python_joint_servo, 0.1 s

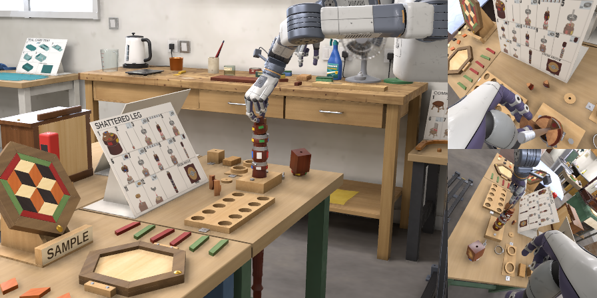R joints 43 98 -42 125 111 -54 -27, 400 -331 370, 0 0 -100, 62 78 0, 43, tips 15 7 124, 15 87 126, 6 44 74, -10 40 66, -22 39 59. L joints 89 14 -106 93 -115 81 -48, 548 -3 225, -8 -28 -96, -71 -66 25, 9, tips 15 -33 124, 24 -54 125, 6 -59 125, -10 -42 57, -22 -41 51. Torso joints 817. Base. Camera 378 1967 587, 14 -96 -23, -99 -14 0
right.servo_j([0.748, 1.707, -0.727, 2.184, 1.943, -0.939, -0.472])
right.gripper.move(0.043)
right.move_thumb(0.015, 0.007, 0.124)
right.move_index(0.015, 0.087, 0.126)
right.move_middle(0.006, 0.044, 0.074)
right.move_ring(-0.010, 0.040, 0.066)
right.move_little(-0.022, 0.039, 0.059)
left.servo_j([1.549, 0.249, -1.855, 1.630, -2.012, 1.414, -0.843])
left.gripper.move(0.009)
left.move_thumb(0.015, -0.033, 0.124)
left.move_index(0.024, -0.054, 0.125)
left.move_middle(0.006, -0.059, 0.125)
left.move_ring(-0.010, -0.042, 0.057)
left.move_little(-0.022, -0.041, 0.051)
torso.move(0.817)
base.move(0.000, 0.000, 0.000)

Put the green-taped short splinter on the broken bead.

right.move_thumb(0.015, 0.006, 0.124)
right.move_little(-0.021, 0.039, 0.059)
left.servo_j([1.549, 0.249, -1.856, 1.636, -2.021, 1.416, -0.824])
left.gripper.move(0.000)
left.move_thumb(0.015, -0.040, 0.122)
left.move_index(0.024, -0.053, 0.124)
left.move_middle(0.005, -0.052, 0.122)
left.move_ring(-0.010, -0.043, 0.057)
left.move_little(-0.021, -0.041, 0.052)
